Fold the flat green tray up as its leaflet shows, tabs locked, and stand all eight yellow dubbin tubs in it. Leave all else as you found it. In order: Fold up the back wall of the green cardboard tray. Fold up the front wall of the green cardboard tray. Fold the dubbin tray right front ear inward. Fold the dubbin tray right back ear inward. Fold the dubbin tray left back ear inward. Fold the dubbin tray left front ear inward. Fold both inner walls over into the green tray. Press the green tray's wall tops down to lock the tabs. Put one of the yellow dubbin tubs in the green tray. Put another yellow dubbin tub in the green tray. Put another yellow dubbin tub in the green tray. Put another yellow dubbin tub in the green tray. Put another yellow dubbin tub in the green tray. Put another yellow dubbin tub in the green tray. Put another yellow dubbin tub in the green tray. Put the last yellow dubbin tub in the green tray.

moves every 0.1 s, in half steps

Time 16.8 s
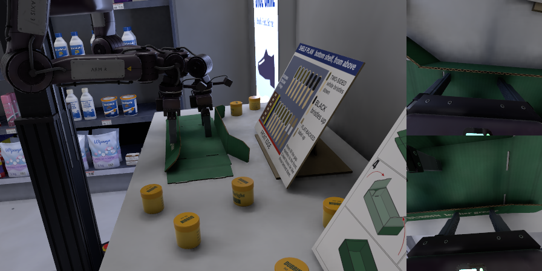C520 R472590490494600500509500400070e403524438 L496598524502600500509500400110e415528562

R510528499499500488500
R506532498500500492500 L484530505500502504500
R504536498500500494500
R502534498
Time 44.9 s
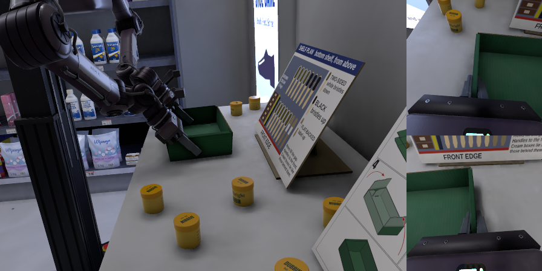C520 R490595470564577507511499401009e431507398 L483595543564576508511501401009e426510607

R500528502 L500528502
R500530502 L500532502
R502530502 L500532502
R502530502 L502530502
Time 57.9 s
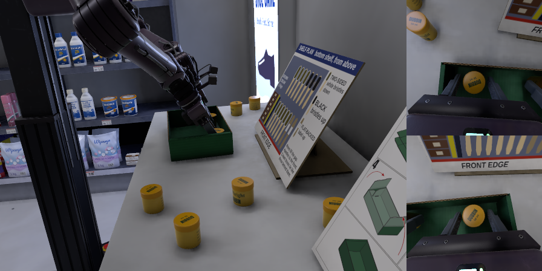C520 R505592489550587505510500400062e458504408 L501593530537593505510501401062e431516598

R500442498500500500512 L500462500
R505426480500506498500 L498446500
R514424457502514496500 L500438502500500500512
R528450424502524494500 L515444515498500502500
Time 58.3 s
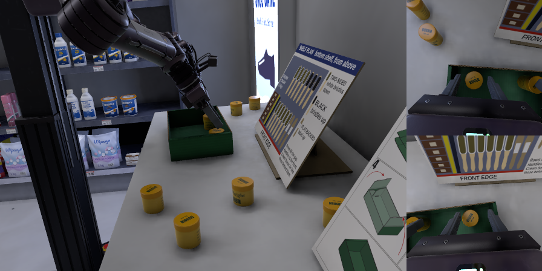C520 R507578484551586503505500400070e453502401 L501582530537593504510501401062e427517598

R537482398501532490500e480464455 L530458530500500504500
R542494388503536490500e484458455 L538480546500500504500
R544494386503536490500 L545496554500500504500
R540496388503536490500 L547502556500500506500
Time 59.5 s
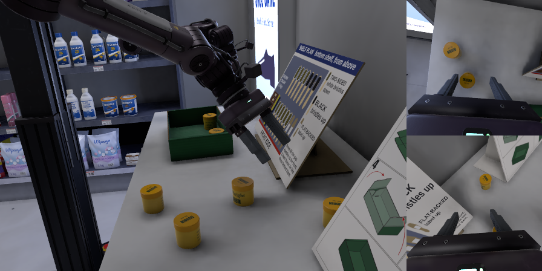C520 R534574413555576466435513425074e442487385 L529578562526596503510500401074e434522581

R553510401503528514500e537524526 L547500556500500506500
R557512403505526518500e552530539 L547502556500500506500
R555514409505524520500e567528551 L545502554500500504500
R546510425503520518500 L537500548500500502500
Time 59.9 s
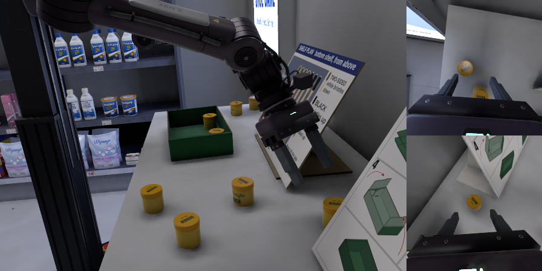C520 R548577388535584458418505443074e452493393 L542579575522598503510501400074e446518583

R533506446503516516500 L526498537498500502500
R516502471 L511498521
R504498492500502502500 L502498508
hold
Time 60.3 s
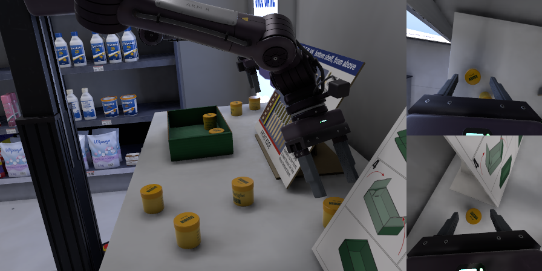C520 R553579380525587457414500449074e460494399 L546580580521598502510500400074e450516584

hold
hold
hold
R498496504
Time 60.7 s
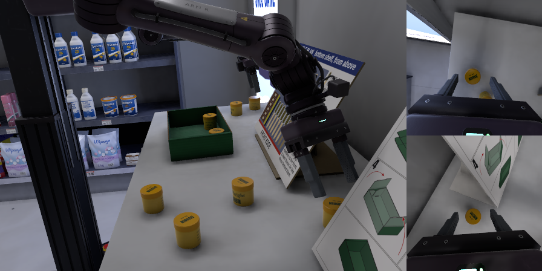C520 R553579380525587457414500449074e460494399 L546580580521598502510500400074e450516584

hold
hold
R498496502
hold
hold
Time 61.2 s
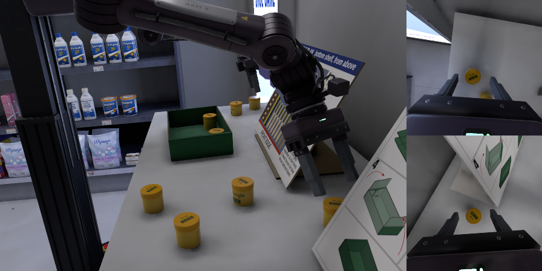C520 R553579381525587457414500449074e460494399 L546579580521598502510500400074e450516584

R500532504 L496532502
R502564508500500500460 L496564504500500500460
R502564508500500500460 L496566506500500500460
R502546506500500498460 L498548506500500500460
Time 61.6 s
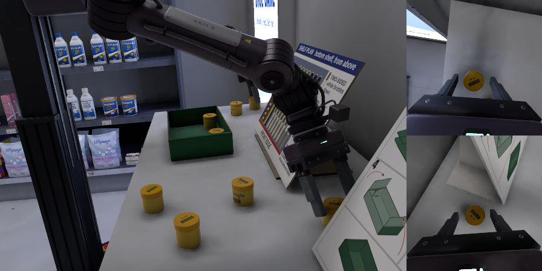C520 R554591382525587457414500449073e464497405 L545592581520598502510500400074e450515586

R496524504 L496524504
R494504502498500500460
R496496500498500500460 L496498500500500498460
R498496502500500500490 L496498500500500500460
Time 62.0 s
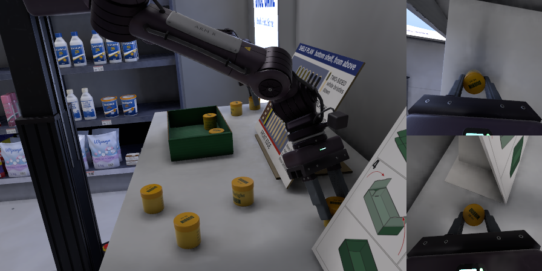C520 R554593382525586456414499449044e464498407 L545593581521598502510500400044e450515586

R498498502500500500490 L498500502500500500490
R498498502500500500490 L500500500500500500490
L498500500500500500490
hold
hold
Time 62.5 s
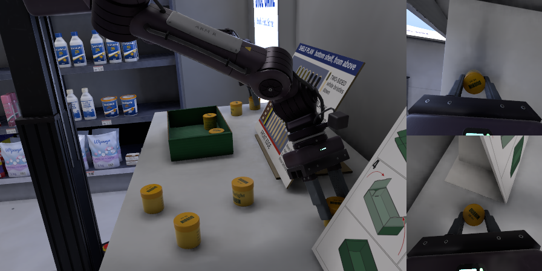C520 R554593382525586456414499449044e465498407 L545593581521598502510500400044e451515586

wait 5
R494498500
hold
hold
hold
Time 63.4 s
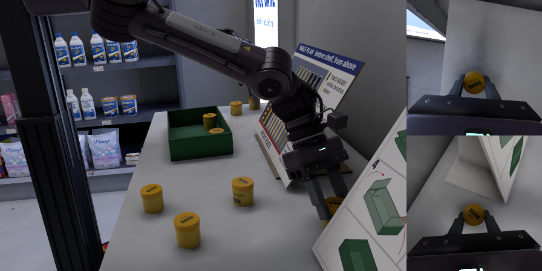C520 R554593382525586456414500449044e464498407 L545593581521598502510500400044e451515586

R498470502 L496478500
R496438502 L496454500
R494412504500498500500e484474463 L498432500
R489404517500496500500e482474463 L494422496
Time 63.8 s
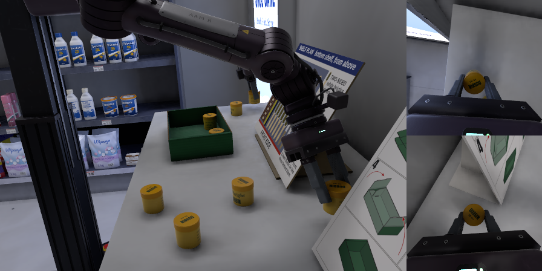C520 R554584382525586456414499449044e461495400 L545587581521598502510500400044e449515586

R472424548500486500500e470484466 L483424487
R454454579500476500500e460494470 L469436474
R443478595500472500500e459498474 L452460459
R439492601500470500500e465500482 L439484447
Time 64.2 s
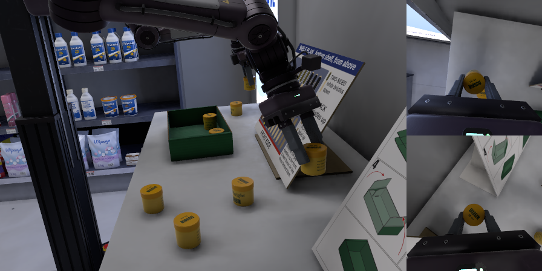C520 R545570397533586461424500436044e452492392 L539572575521598502510500400044e445520578

R438500605500468500500e471500486 L433496441
R440500605500468500500e477500489 L431498442
R440500605500468502500e482502493 L431500440
R440500605500468502500e486502497 L433500441
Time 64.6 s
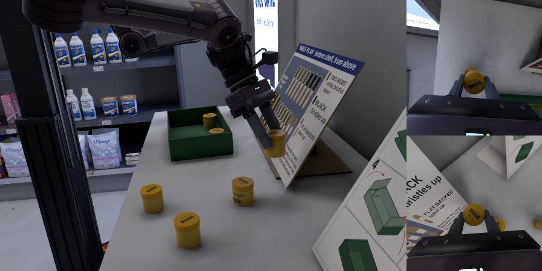C520 R532570420541586470441499419044e446492389 L524571562521598502510500400044e433525568

R440500605500468500500e490502499 L433500441e441510475
R439498603500468500500 L433500443e441508481
R437498603502468500500 L433500441e446506493
R437500603502468500500 L433500443
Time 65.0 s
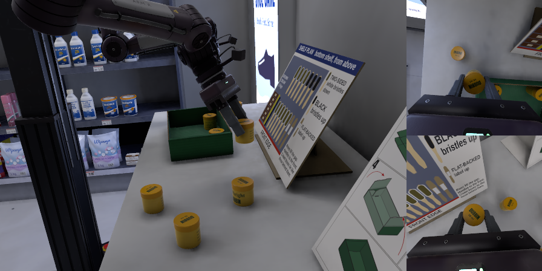C520 R520570440546586479460499408044e444492389 L511571550521598503510500400044e419527565

R437500603500468500500 L433500443
R440498605500468500500 L433500443
R440498607500470500500e527514521 L433502443
R438500605500470500500e537510524 L435506445
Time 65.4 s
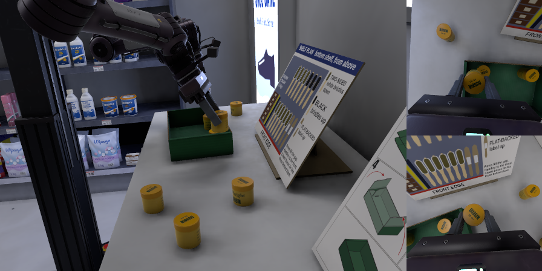C520 R505571465550587493486499401044e446495392 L495571536521598503510501400044e409526570

R437500603500468500500e544510530 L450522455
R439506599500468500500e552510535 L466544470
R456534574500478500500e560502541 L483560487
R474566543502488502500e560496541 L494564498
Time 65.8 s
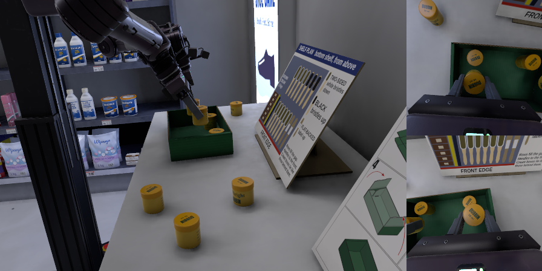C520 R493574486550586503507499400044e458497400 L487580528521598503510501400044e415523585

R487580517502494502500e548496536 L500558502
R494576500500498500518e530506532 L500548502498500500518
R496558496 L498534500
R496536498 L498524500e523490513
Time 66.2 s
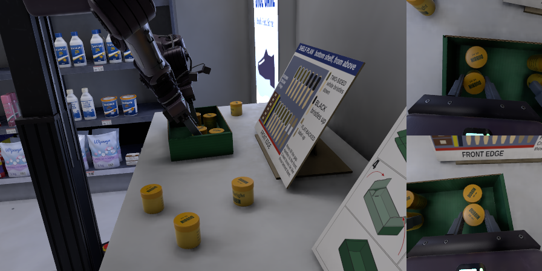C520 R492590488550587504510499401044e466497407 L487591528520598502510500401044e423520594

R496516500 L498512502
hold
hold
hold
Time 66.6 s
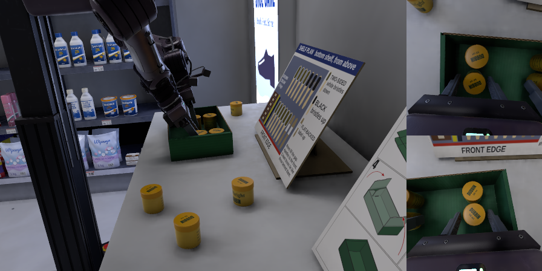C520 R491592488550587505510499401062e466498408 L487593529520598502510500400062e425519595

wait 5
R498500498
hold
hold
hold
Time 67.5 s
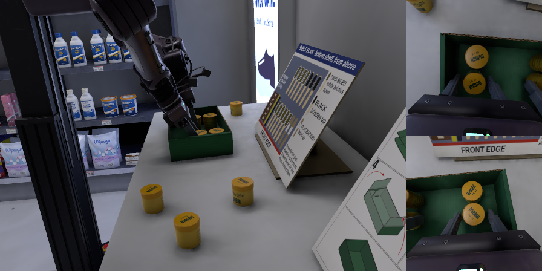C520 R491592488550587505510500401062e466497408 L487593529520598502510500400062e425519595

R498474500 L498486500
R498446498500500500512 L498468500
R499428484 L498454498
R496426462 L500448498502500500512
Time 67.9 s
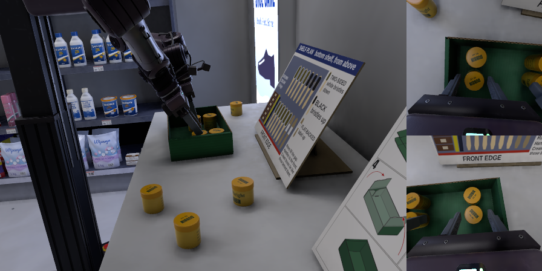C520 R491582486550587505510500401062e463495403 L487587529520598502510500400062e421520592

R494452430500500502500 L504446504
R493486402500500504500e464436432 L513452513500500498500
R494500390498500504500 L526470529500500496500
R494502390498500504500 L538488540502498494500
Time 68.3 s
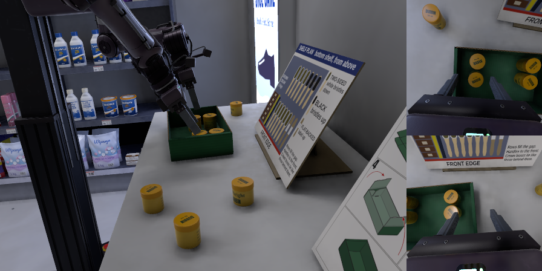C520 R491576467547588504510499401074e454482388 L490577532522598502510500400074e413524583

R492504392500500504500 L544498546502498494500
R492504394500500504500 L544500546502500494500
R492502392 L542502544500500494500e530486532
R492502390498500504500 L542502546500500494500
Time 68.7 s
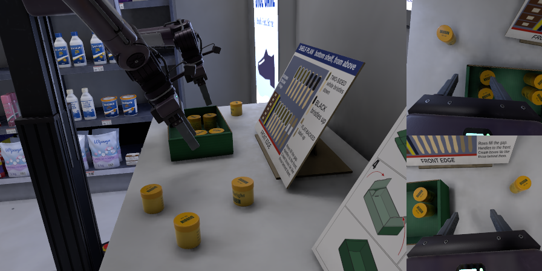C520 R490577442545589505510500401074e440468377 L500577541526597503511500401074e418522588

R492502392 L542502546502500494500
R492502392500500504500 L542504544502500494500
R492502392500502504500 L542502544500500494500
R492502392498502504500 L542502546500500494500
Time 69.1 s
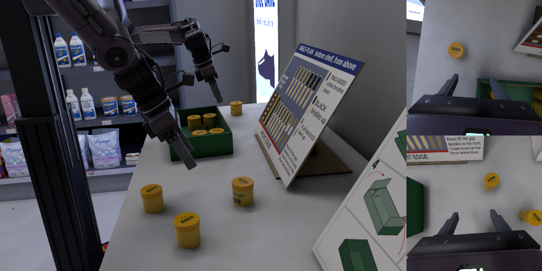C520 R488578418542591504510500401074e428457374 L510578551530595504510500401074e423519595

R492500392498500504500 L542502546500500494500
R492500392 L542502544500500494500
R492502392500500504500 L542502544502500494500
R494502396500500504500 L542502544502500492500
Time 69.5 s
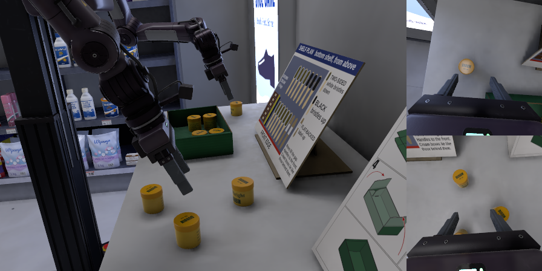C520 R487579394539592504510500401074e422451373 L520579560534594504510501401074e428516599

R495500410498500504500e488496499 L534502538
R492500432e490500501 L526500529500500496500e517488513
R496498464 L513500515
hold
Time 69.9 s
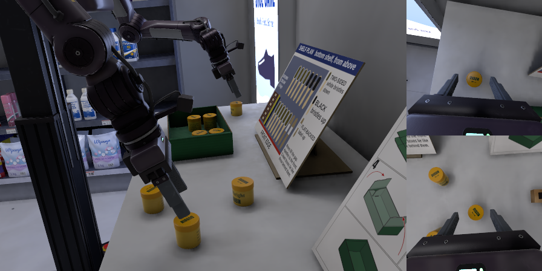C520 R486579378538593504510500401074e420450373 L526579567537593505510501401074e430513603

L496500502
hold
hold
hold
R500498504
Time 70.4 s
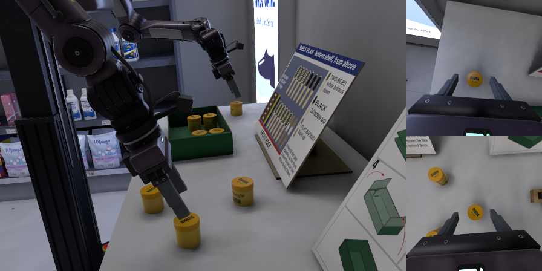C520 R486579378538593503510499401074e420450373 L526579567537593505510501401074e430513603

hold
hold
hold
R498530502 L498532500
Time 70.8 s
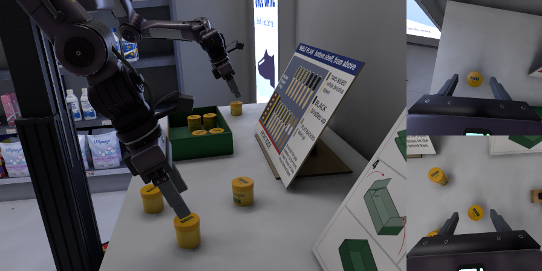C520 R487580379538593503510499401074e420450373 L526580567537593504510501401074e430513603

R500562502500500500460 L498564500500500500460
R502566502500500500460 L500566500500500500460
R502548502500500500460 L500550500500500498460
R496524502500500500460 L498526500
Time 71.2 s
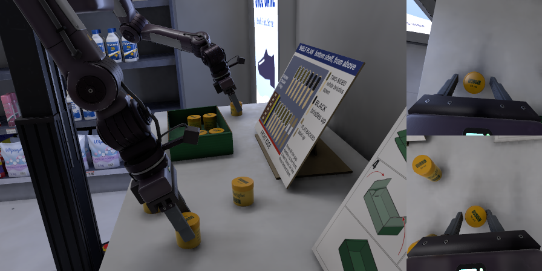C520 R488593379537593504511500401047e429458374 L526593566537593505510501401070e431513602

R496504502500500500460
R494498502498500500490 L496498502500500500460
R498498500498500500490 L496498502500500500460
R500498500500500500490 L500498500498500500490
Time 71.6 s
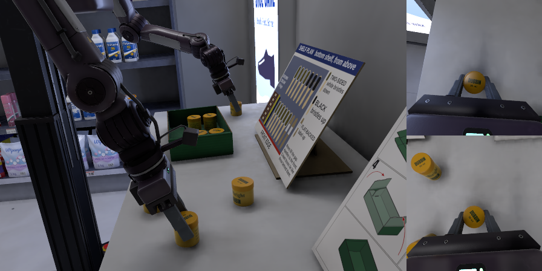C520 R487593379537593503511499401044e430459374 L526593566537593505510501401044e431513602

L500500500498500500490
L498500502500500500490
hold
hold
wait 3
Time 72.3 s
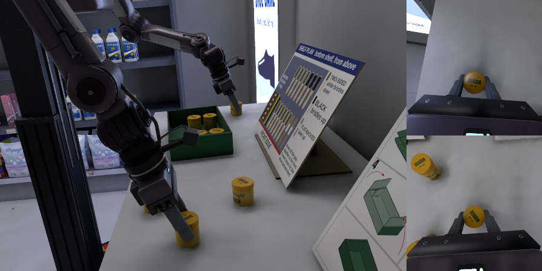C520 R487593379537593504511500401044e430459374 L526593566537593504510501401044e431513602

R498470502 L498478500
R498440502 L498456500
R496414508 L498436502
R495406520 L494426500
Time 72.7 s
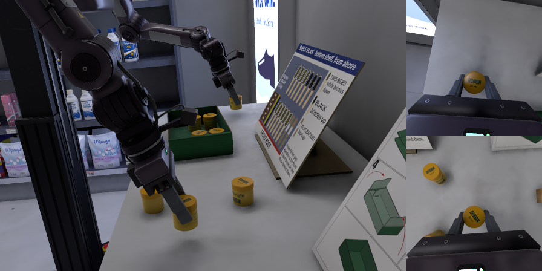C520 R487582379537593503510499401044e422451373 L526585566537593504510500401044e430513603

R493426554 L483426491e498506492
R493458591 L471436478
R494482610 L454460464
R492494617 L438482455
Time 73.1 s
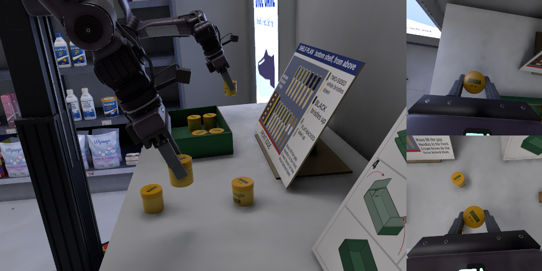C520 R486571396537593503511499401044e417447374 L520572561537593504510500401045e427515601

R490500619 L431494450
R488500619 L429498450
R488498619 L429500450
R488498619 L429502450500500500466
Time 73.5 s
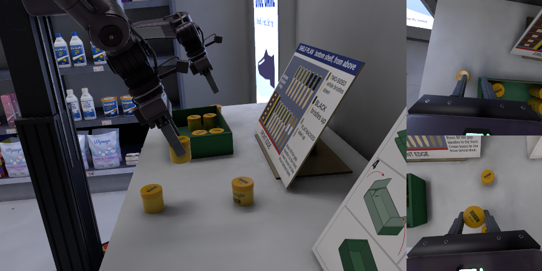C520 R484571422537593503510500401044e425453373 L505571550537593505510501401034e418516601

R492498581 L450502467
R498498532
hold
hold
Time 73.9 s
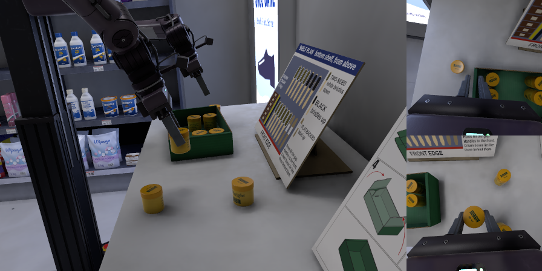C520 R483571433537593504511500401044e430458374 L499571545537593505511501401011e417514603

hold
R498498502
R497498516 L500502506500494500540
R494498542 L503506514498484504540
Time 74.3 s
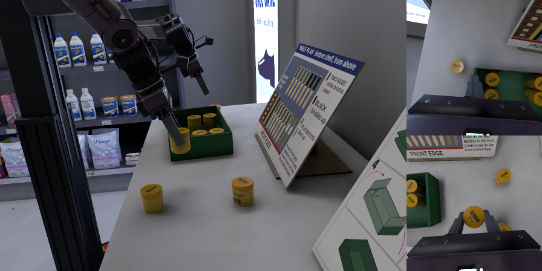C520 R483571434537593504510500401044e431459374 L499571546537593505512501401000e417514603

R492498569 L507510524496472506540
R491500591 L510514532494462508540
R491500603 L512516535494458508540
R490498607 L510518534494456508540
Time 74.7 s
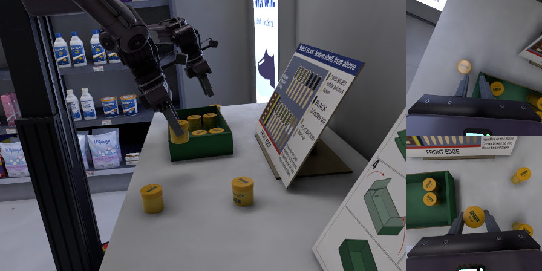C520 R481571449537593504510500401044e443470379 L501574551530595510534499406025e412521591

R490498607e577580554 L510516534497456510540
R490500605e570588570 L510516534497458510528
R491504601e550598581 L508514530496462508500
R489514599500500500500e529600589 L505512526496468506500
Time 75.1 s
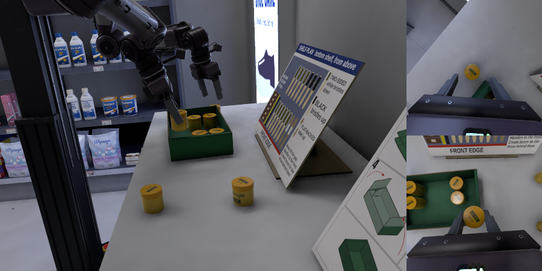C520 R479571475537593504511500401044e457490394 L504578559518597515565500424075e413524579

R490532577e528566571 L503508516498478504500
R492556540 L500500506
R497570510 L498498502500498500500
R500570498
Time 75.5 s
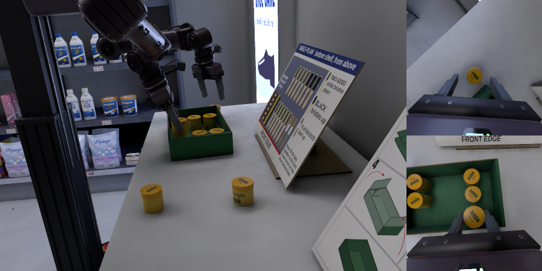C520 R478583486537593503510499401044e464497405 L504579561514598515572500431075e413525577

R500556496502498500518
R500540496
R498522498 L498498500
R498508500
